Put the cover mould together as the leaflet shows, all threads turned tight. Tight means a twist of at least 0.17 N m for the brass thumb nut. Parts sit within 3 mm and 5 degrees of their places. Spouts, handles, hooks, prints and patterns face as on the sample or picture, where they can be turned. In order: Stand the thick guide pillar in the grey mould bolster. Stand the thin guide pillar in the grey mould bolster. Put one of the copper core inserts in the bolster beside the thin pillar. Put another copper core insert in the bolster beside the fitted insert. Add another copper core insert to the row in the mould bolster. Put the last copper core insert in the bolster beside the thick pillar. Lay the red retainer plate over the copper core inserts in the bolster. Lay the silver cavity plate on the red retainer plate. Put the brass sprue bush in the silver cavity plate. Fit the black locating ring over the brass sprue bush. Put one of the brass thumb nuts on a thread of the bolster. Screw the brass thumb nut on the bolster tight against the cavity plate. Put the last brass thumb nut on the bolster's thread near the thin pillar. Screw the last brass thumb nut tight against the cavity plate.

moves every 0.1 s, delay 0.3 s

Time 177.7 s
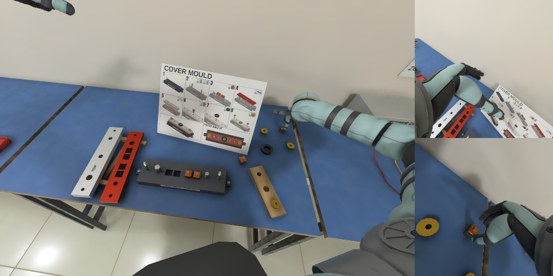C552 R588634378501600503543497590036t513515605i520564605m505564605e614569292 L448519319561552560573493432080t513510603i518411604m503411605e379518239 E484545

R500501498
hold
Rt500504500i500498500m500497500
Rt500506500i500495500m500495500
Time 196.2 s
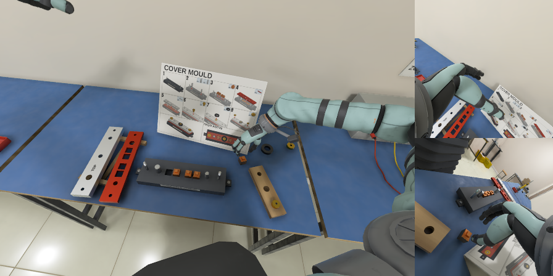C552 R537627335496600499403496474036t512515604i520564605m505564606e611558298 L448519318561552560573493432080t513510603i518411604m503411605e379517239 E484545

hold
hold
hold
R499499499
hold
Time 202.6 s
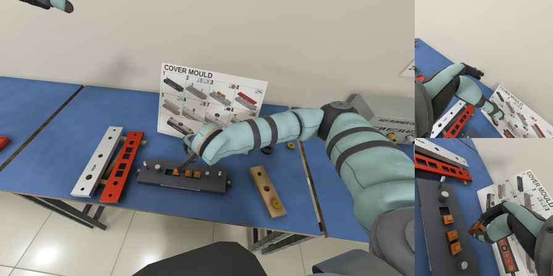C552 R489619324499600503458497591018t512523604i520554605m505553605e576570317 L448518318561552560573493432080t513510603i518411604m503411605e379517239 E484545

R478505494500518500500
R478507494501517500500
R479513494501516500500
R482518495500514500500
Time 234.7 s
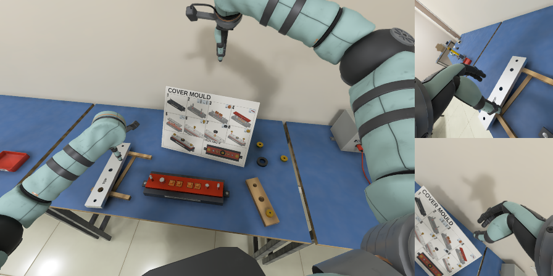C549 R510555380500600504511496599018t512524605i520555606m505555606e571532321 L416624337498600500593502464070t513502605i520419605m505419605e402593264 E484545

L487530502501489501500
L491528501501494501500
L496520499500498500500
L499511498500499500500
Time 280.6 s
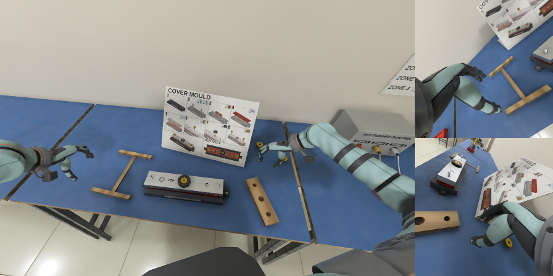C549 R564642346486598483413497550044t512511605i520568606m505568605e616591276 L401621322506600503489504401069t513502604i520419605m505419606e369563231 E484545

R529508523508489495500
R518509516505492496500
R509508508503496498500
R503505503
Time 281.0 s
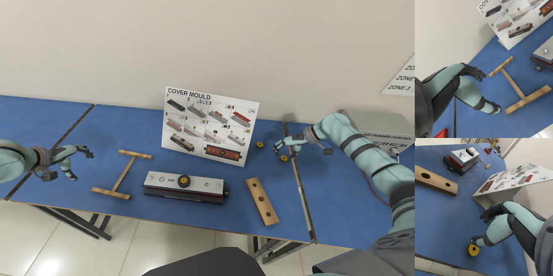C549 R583645357496600495405498530044t512511605i520568606m505568605e612590284 L401621322506600503489504401069t513502604i520419605m505419606e369563231 E484545

hold
hold
hold
hold
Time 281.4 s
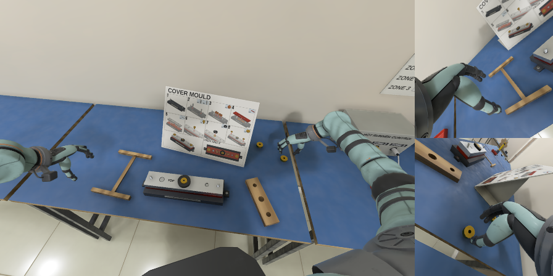C549 R589648362499600500403499522044t512511605i520568606m505568605e608591289 L401621322506600503489504401069t513502604i520419605m505419606e369563230 E484545

hold
hold
R499498499
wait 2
R500504498
R500511498500499499500
R500516498
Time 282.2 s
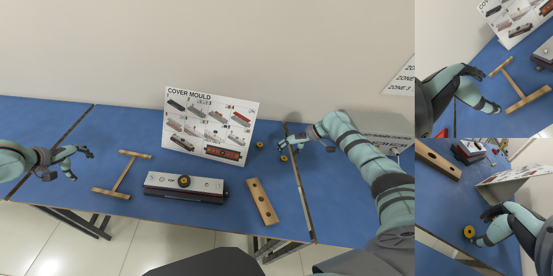C549 R588649363500600500403500522044t512511605i520568606m505568605e608591289 L401621322506600503489504401069t513502604i520419605m505419606e369563231 E484545

R499519498
R500516499
R500512499
R500506499
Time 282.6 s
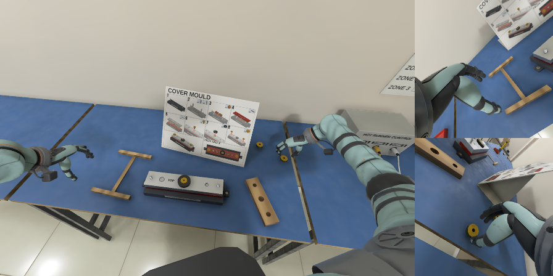C549 R588654362500600500402500522044t512511605i520568606m505568605e605593290 L401621322506600503489504401069t513502604i520419605m505419606e369563231 E484545

hold
hold
Rt500503500i500497500m500497500
Rt500505500i500495500m500495500
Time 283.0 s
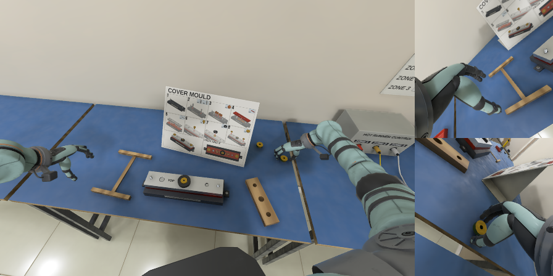C549 R588660362500600500402500522044t512511605i520568606m505568605e602595291 L401621322506600503489504401069t513502604i520419605m505419606e369563230 E484545

Ri500495500m500495500
Rt500504500i500494500m500495500
Rt500504500i500494500m500495500
Rt500505500i500494500m500495500
Rt500505500i500493500m500495500
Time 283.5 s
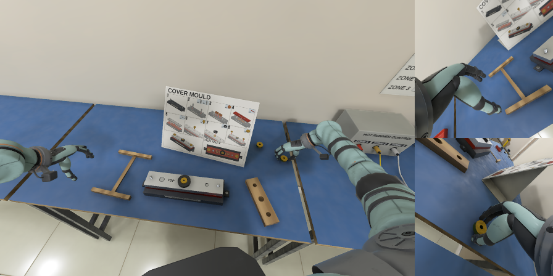C549 R588660362500600500402501522035t513516605i520563606m505563605e602595291 L401621322506600503489504401069t513502604i520419605m505419606e369563231 E484545

Rt500505500i500495500m500495500
Rt500502499i500497499m500499499
Rt501507499i499496499m500498499
Rt501511497i499495498m500497498
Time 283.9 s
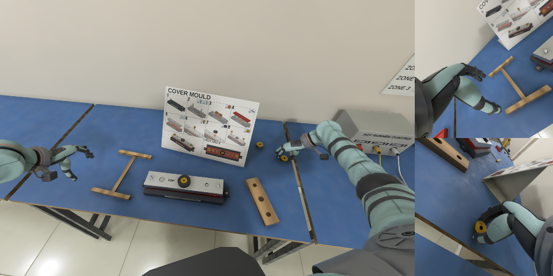C549 R588660362500600500402500522026t512519605i520557606m505558606e602595291 L401621322506600503489504401069t513502604i520419605m505419606e369563231 E484545

Rt501513497i499494498m500495498
hold
R500493499t501512497i499493498
R499488499
R499483498
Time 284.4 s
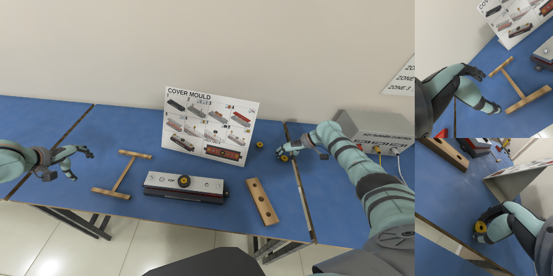C549 R588660362501600500402501522024t513520605i520557606m505557605e602595291 L401621322506600503489504401069t513502604i520419605m505419606e369563231 E484545

R500480498
R500481499
R500485499
R500491499
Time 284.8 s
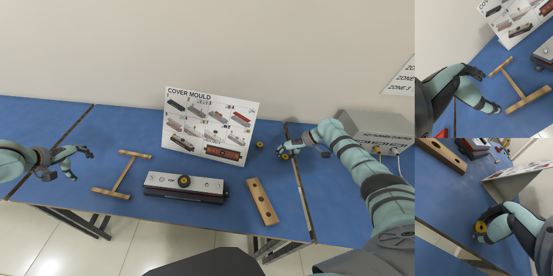C549 R588656362501600500402501522024t513520604i520557605m505557605e605594290 L401621322506600503489504401069t513502604i520419605m505419606e369563230 E484545

hold
hold
R498492499
R496485498
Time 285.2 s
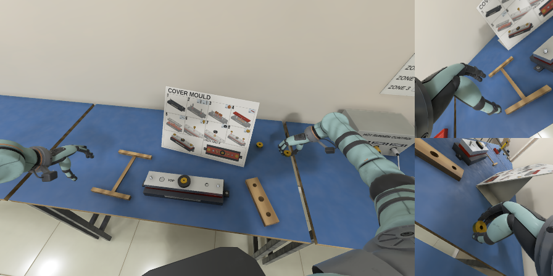C549 R588650362501600500402501522024t513520604i520557605m505557605e607592289 L401621322506600503489504401069t513502604i520419605m505419606e369563231 E484545

R487479495500498500500
R476475493500496500500
R466478491500494500500
R457482489500493501500
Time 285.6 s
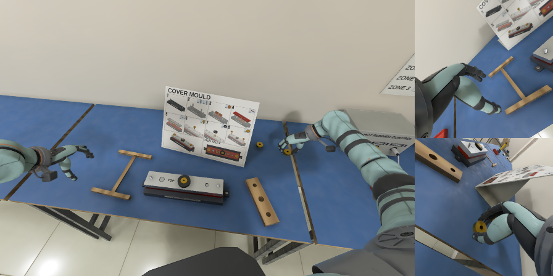C549 R588648362501600500402501522024t513520604i520557605m505557605e608591288 L401621322506600503489504401069t513502604i520419605m505419606e369563230 E484545

R453486488500493501500
R452490488500492500500
R451493488500492501500
R451494488500492501500
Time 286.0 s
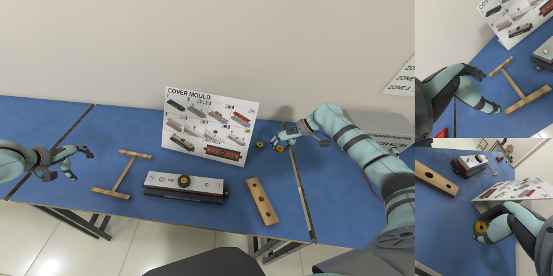C549 R573638358501600500401501513024t513520604i520557605m505557605e611589287 L401621322506600503489504401069t513502604i520419605m505419606e369563231 E484545

R451496488500492501500
R451497488500492501500
R451498487500492500500
R451498487500492500500
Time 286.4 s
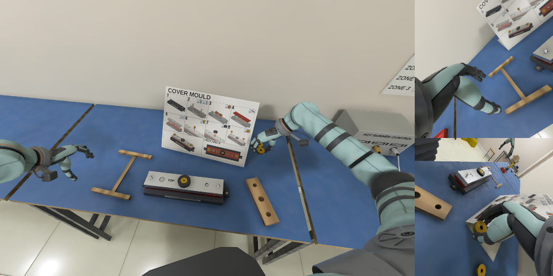C549 R552635353501600500400501501024t513520604i520557605m505557605e607591290 L401621322506600503489504401069t513502604i520419605m505419606e369563231 E484545

R451498488500492501500
R452498488500492501500
R452498488500492501500
R452498488500493500500e465508514
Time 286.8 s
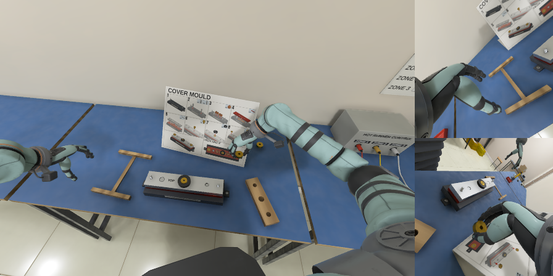C549 R530635348501600500401501489024t513520604i520557605m505557605e598594296 L401621322506600503489504401069t513502604i520419605m505419606e369563231 E484545

R452498488500493500500
R452498488500492501500
R454498488500492501500
R455498488500493501500
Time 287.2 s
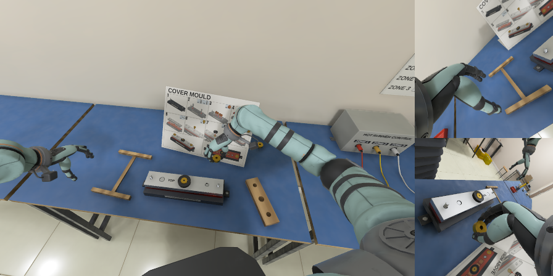C549 R510635343501600500402501478024t513520604i520557605m505557605e584597303 L401621322506600503489504401069t513502604i520419605m505419606e369563230 E484545

R456498489500493501500
R458499489500493500500
R460500489501493500500
R461500490501494501500
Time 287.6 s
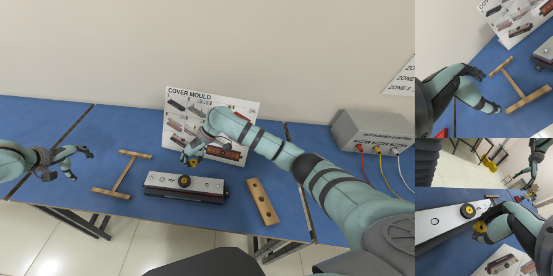C549 R486635337501600500406500465024t513520604i520557605m505557605e567598308 L401621322506600503489504401069t513502604i520419605m505419606e369563230 E484545

R463500490500494501500
R465501491500494501500
R468503492501495501500
R471504492501496500500
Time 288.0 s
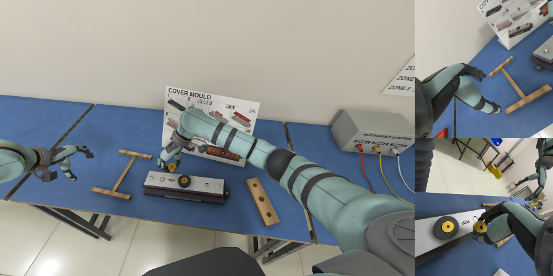C549 R470636333501600500410501457024t513520604i520557605m505557605e550596310 L401621322506600503489504401069t513502604i520419605m505419606e369563230 E484545

R480505494500497500500
R489505496500498501500
R496502498501499501500
hold
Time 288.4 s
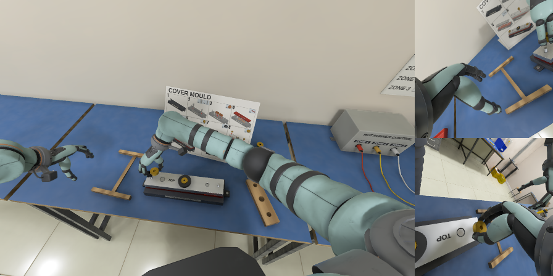C549 R452638329501600500414501448024t513520604i520557605m505557605e534593308 L402621322506600503489504401069t513502604i520419605m505419606e369563230 E484545

hold
hold
hold
hold
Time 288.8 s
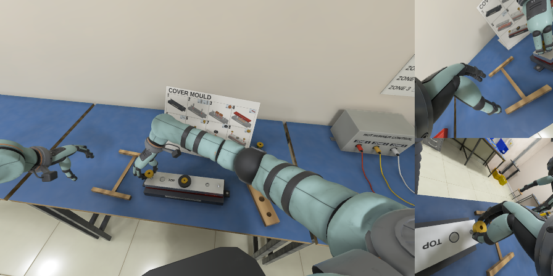C549 R449640328500600500415500447024t513520604i520557605m505557605e530593307 L402621322506600503489504401069t513502604i520419605m505419606e370563230 E484545

hold
R502498499
hold
R502498499
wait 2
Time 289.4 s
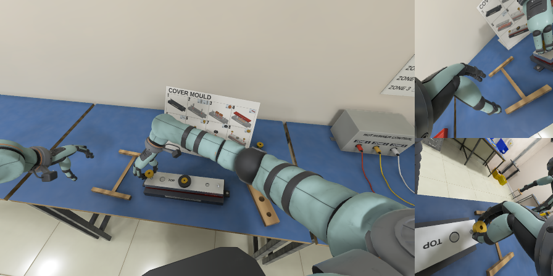C549 R449640328500600500415500447024t513520604i520557605m505557605e531593307 L402621322506600503489504401069t513502604i520419605m505419606e370563230 E484545

R502500500
R502501500
R502501500
R502502499
R501502499
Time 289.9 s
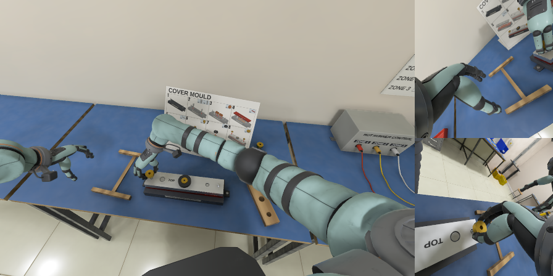C549 R450641328500600500415500447024t513520604i520557605m505557605e531593307 L402621322506600503489504401069t513502604i520419605m505419606e370563230 E484545

R501502499
hold
hold
hold
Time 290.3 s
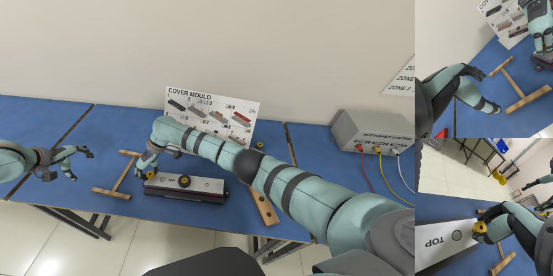C549 R450642328500600500415500447024t513520604i520557605m505557605e530593306 L402621322506600503489504401069t513502604i520419605m505419606e369563230 E484545

R501501499
R501504499500504500500
R501502499500521499500
R502500499500540499500e527521494
R502499499501548500500
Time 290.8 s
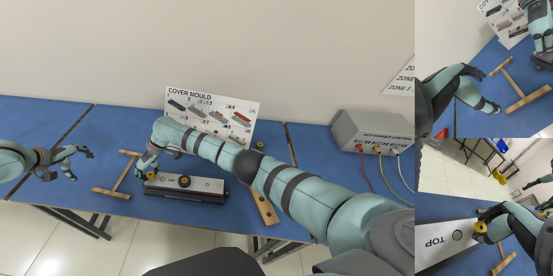C549 R450643328500600500415500447024t513520604i520557605m505557605e530594306 L402621322506600503489504401069t513502604i520419605m505419606e369563230 E484545

R502499499501549501500
R502499499501550501500
R501499499500550500500e497515484
R501499499500550500500
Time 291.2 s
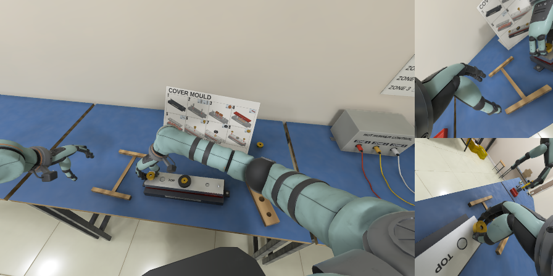C549 R450644328502600500401502486024t512520604i520557605m505558605e540601304 L402621322506600503489504401069t513502604i520419605m505419606e370563230 E484545

R502498499501547500500
R502498499502529500500
Rt501508498i499494499m500496499
R502498499500501499500t500503500i500498500m500498500
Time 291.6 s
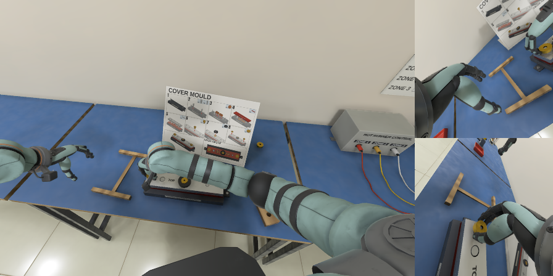C549 R449644328500600499425501566024t512521604i520557605m505558605e539608296 L402621322506600503489504401069t513502604i520419605m505419606e369563230 E484545

Rt500499500i500501500m500501500
Rt500499500
Rt500498500i500502500m500502500
Rt500498500i500502500m500502500
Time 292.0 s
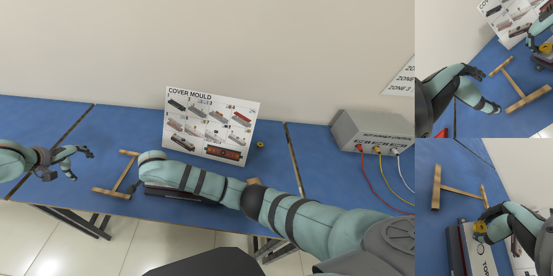C549 R450644328500600500444500583025t512521604i521558606m505559605e535611291 L402621322506600503489504401069t513502604i520419605m505419606e370563231 E484545

Rt500495500i499505500m500505500
hold
Rm500502500
Rt501499500
R499498500
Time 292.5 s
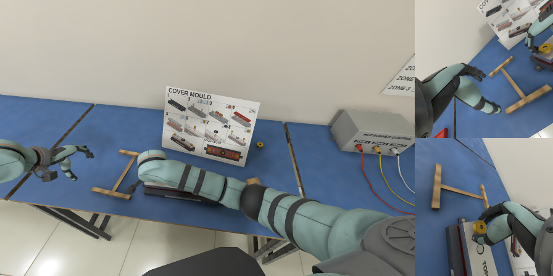C549 R450644328501600500444500583034t512516604i520563606m505563605e535611291 L402621322506600503489504401069t513502604i520419605m505419606e370563231 E484545

R491499502500497500500
R483500505500494501500
R483499509500494501500
R487498513501494500500
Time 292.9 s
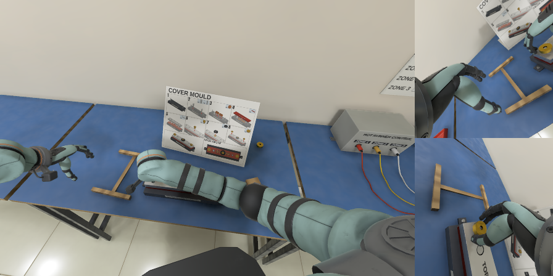C549 R449644329501600500443501582037t513515604i520565606m505564605e534610291 L402621322506600503489504401069t513502604i520419605m505419606e369563231 E484545

R495498516501493500500t498507500
R504499517500493501500
R514499513500493501500t492507500
R520499506500493500500t490502500
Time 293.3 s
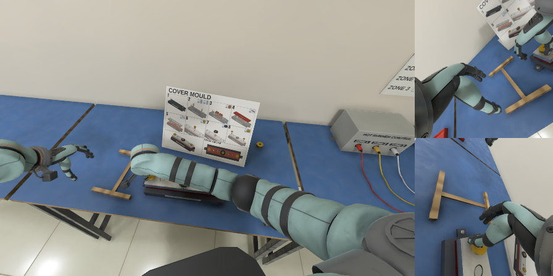C549 R441644333501600500435500576041t517510605i520565606m505564605e529605295 L402621323506600503489504401069t513502604i520419605m505419606e370563231 E484545

R520500496500492500500t490496500e520503505
R516500487500492500500t493492500e518505502
R508499481500493500500t497490500e511506499
R499499480500493500500t500491500
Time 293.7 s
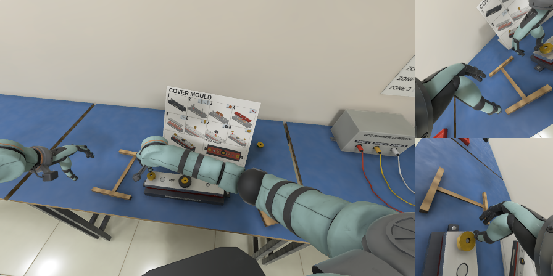C549 R446644337500600500428500569028t512524604i520565606m505564605e533604298 L402621322506600503489504401069t513502604i520419605m505419606e370563230 E484545

R490499484500493500500t503492501
R485499491500494500500t506496501
R484499499500494500500t508500501
R485499506500493500500t507505501
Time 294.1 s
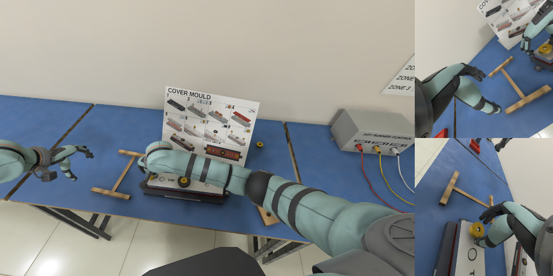C549 R447644330500600500420500560039t505513603i520565606m505564605e538606299 L401620322506600503489504401069t513502604i520419605m505419606e369562230 E484545

R490499513500493501500t504510500
R498499517500493501500t500512500
R508499516500493500500t495512499
R517499513500493500500t491508499
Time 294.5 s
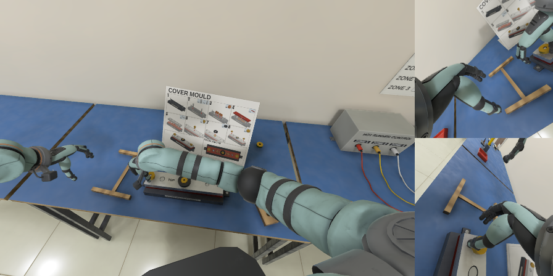C549 R440644330501600500414500552047t517505605i520565606m505564605e533603300 L401620322506600503489504401069t513502604i520419605m505419606e369563231 E484545

R521500504501493500500t489500500
R521501494501493500500t489492501
R516501485500493500500t492485503
R508501480500493500500t498481504
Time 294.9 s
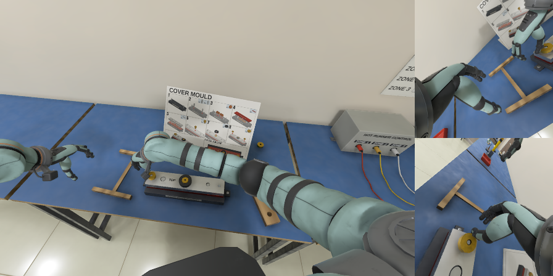C549 R444644335500600500410500543024t518528602i520565606m505564605e535600303 L402621322506600503489504401069t513502604i520419605m505419606e370563231 E484545

R497500480500493500500t504484503
R487499484500493500500t507490501
R484499493499493500500t508496501
R484499501499493500500t507502500
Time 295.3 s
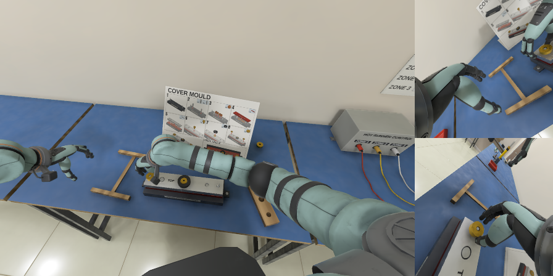C549 R448645330500600501406500534034t504517603i520565606m505564605e540602302 L402620322506600503489504401069t513502604i520419605m505419606e369562230 E484545

R488499509500494501500t505507500
R494499514501493501500t501510500
R503499517501493500500t495511500
R512499516500493500500t493510500
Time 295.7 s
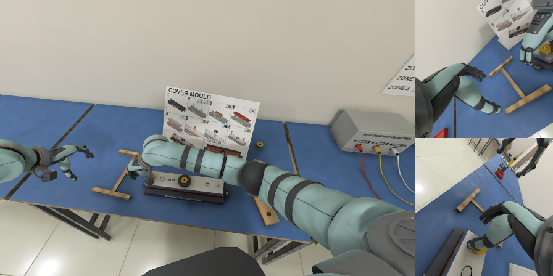C549 R441645327501600500403501522049t517503605i520565606m505564605e535600303 L401621322506600503489504401069t513502604i520419605m505419606e369563231 E484545

R518499511500493500500t487506500
R522500503501492500500t486495501
R521501493501492500500t486487502
R518500485500493500500t487478504
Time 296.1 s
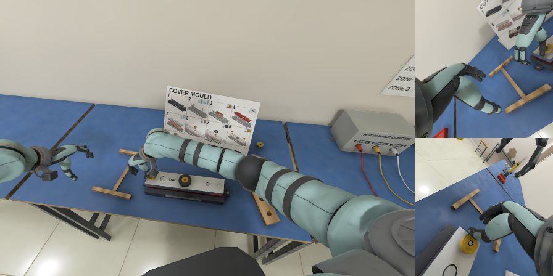C549 R442645333500600500401500513027t525525603i520565606m505564605e533597305 L402621323506600503489504401069t513502604i520419605m505419606e370563232 E484545

R509499480500493499500t493470505
R499500478500493499500t502468505
R489500483499493500500t511480502
R483500493499493500500t512493502
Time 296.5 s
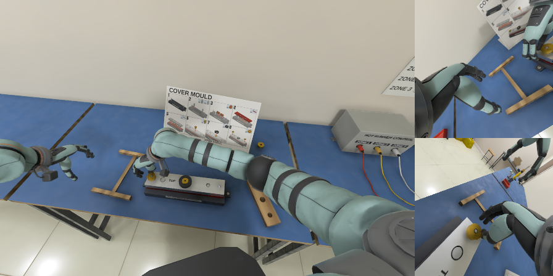C549 R447645328500600500400500502024t499528600i520565606m505564605e540599304 L402621322506600503489503401069t513502604i520419605m505419606e370562229 E484545

R483500503500493500500t512501501
R488500511500493501500t508509501
R497499516500493501500t500515501
R506499517500493500500t495516501
